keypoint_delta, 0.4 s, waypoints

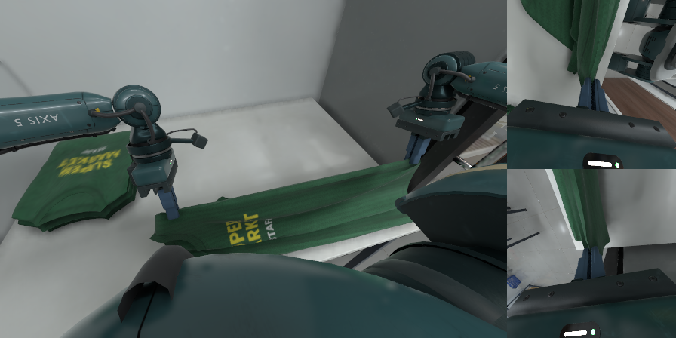R 417 351 353, 8 95 -29, -24 30 92, 4. L -167 349 197, 10 92 -38, 24 -40 -89, 3. Base. Head -22 48. Camera 1302, 0 74 67, 100 0 0

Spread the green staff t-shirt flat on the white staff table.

R493526524499501504501498495 L491529529504498495506496487 B500500500 E501500
